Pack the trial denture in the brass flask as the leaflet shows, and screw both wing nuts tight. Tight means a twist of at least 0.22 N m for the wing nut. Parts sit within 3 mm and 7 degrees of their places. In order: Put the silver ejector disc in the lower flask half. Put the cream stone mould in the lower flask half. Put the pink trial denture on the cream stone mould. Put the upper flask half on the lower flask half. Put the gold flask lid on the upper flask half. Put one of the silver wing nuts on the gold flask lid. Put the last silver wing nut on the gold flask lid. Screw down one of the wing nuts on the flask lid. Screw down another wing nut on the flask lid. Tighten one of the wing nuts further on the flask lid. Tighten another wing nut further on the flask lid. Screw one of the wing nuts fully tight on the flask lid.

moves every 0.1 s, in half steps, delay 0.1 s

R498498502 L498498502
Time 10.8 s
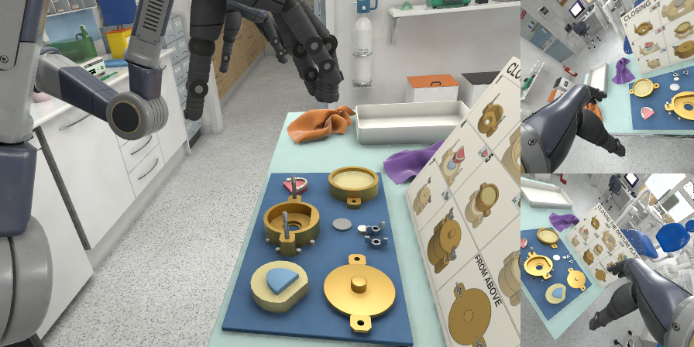C528 R496524333500600500597500524096t515488623i521606624m504606625r487607622l472604602e445537294 L492537435500600500403500476096t515512623i521394624m504394625r487393622l472396602e433554425

B504500500
B514500500
B524500500
B526500500
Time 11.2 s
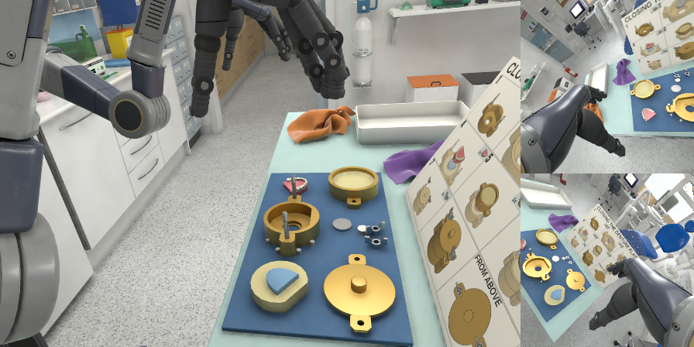C528 R499523334500600500597499524096t515488623i521606624m504606625r487607622l472604602e448537295 L495536435500600500403500476096t515512623i521394624m504394625r487393622l472396602e435553426

L505504505 B518500500
hold
hold
hold
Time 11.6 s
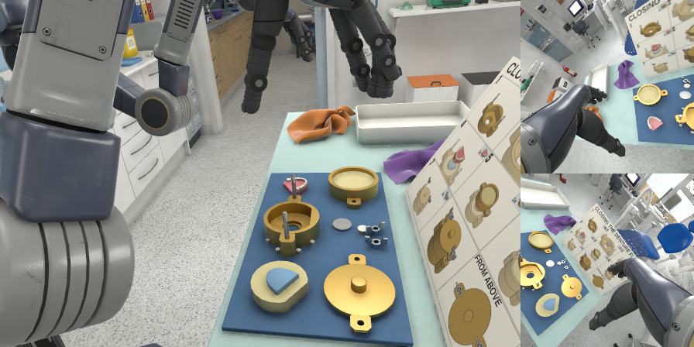C528 R508524336499600500597501524096t515488623i521606624m504606625r487607622l472604602e455537297 L504538438499600500403499476096t515512623i521394624m504394625r487393622l472396602e443553428

hold
hold
hold
hold
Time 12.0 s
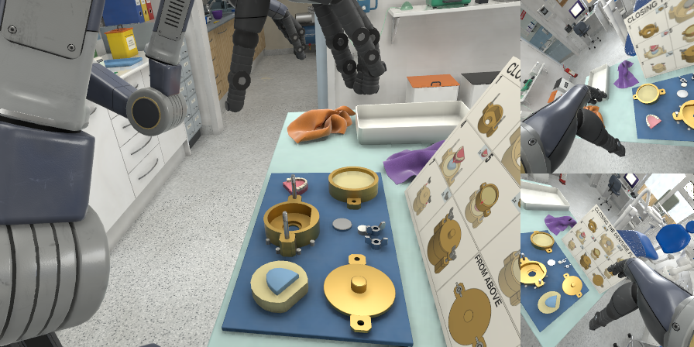C528 R506524336500600500597500524096t515488623i521606624m504606625r487607622l472604602e455537296 L502537437500600500403500476096t515512623i521394624m504394625r487393622l472396602e442553428

hold
hold
hold
hold
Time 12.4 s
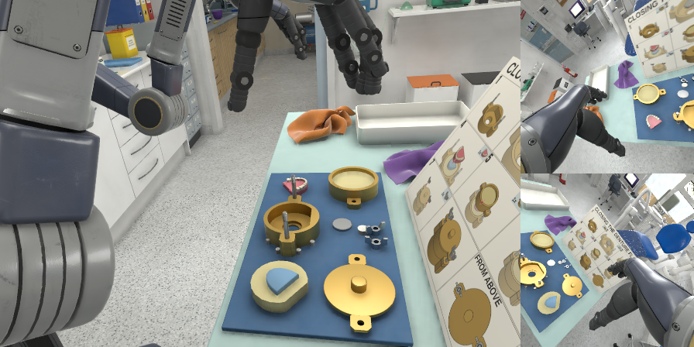C528 R506523336500600500597500524096t515488623i521606624m504606625r487607622l472604602e455537296 L502537437500600500403500476096t515512623i521394624m504394625r487393622l472396602e443553428

Ri498500500m500488501r500494501l500499500
Ri496500500m500457488r500467498l502482507
Ri495500500m502442464r502439474l505451500
Rm502458455r502446453l507438474
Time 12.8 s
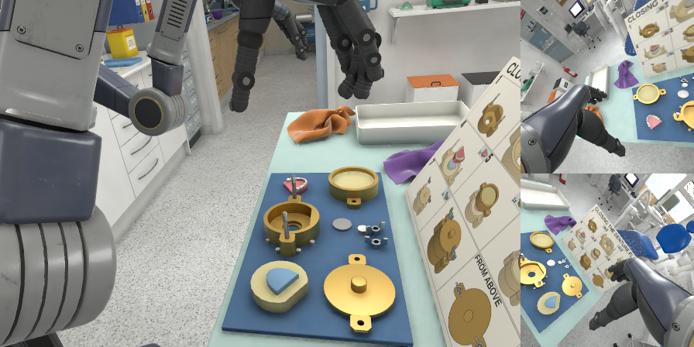C528 R506524336500600500597500524087t515488623i518605624m504574619r487582622l473592607e455537297 L502537437500600500403500476096t515512623i521394624m504394625r487393622l472396602e443553428

Ri498500500m502482467r504472453l505458454
Rl503486462
Rm500498493r500499492l500501483
Rr500500498l500501494
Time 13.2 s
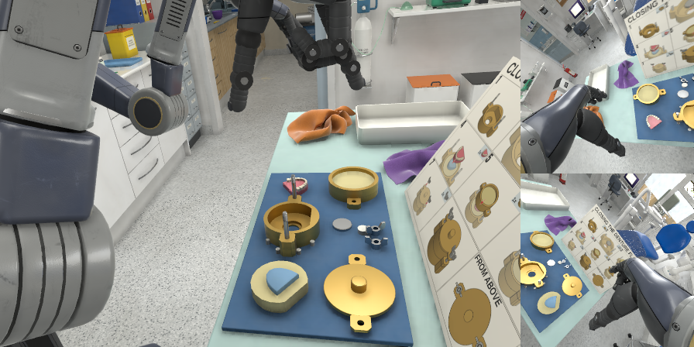C528 R506524336500600500597500524072t515488623i515605624m506544578r490540571l478538564e455537296 L502537437500600500403500476096t515512623i521394624m504394625r487393622l472396602e443553428

R497502504500498500500t500507501i500493501m500500497r500501496l501500496 L495500505
R499510510500494500500t500512501i500489501l501500498e496504497 L489500509e497500490
R503522521500488500500t500513501i500487501r500500497e489508491 L480500518500504500500e491500477
R508538529500480500500t500511497i500486491e482512486 L468502528500506500500e488498468
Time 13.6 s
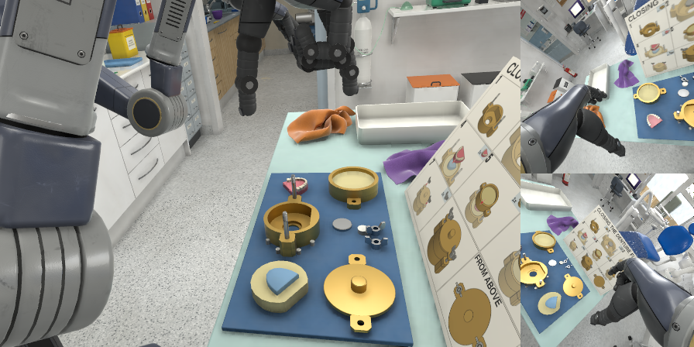C528 R507525337500600500596500527057t515497624i515596625m506543575r490541567l479539560e455537296 L501537438500600500403500477096t515512623i521394624m504394625r487393622l472396602e442554427

R511552538500472500500t500511491i500486486e478514483 L457504539500506500500e485496462
R514566548500466500500t501513483i501489484e481522489 L448506546500508500500e485492458
R515572554500464498500i500497493e493538505 L443508553500508500500e487482458
R517574557500462498500i500498496e503550521 L440508555502508500500e491476462
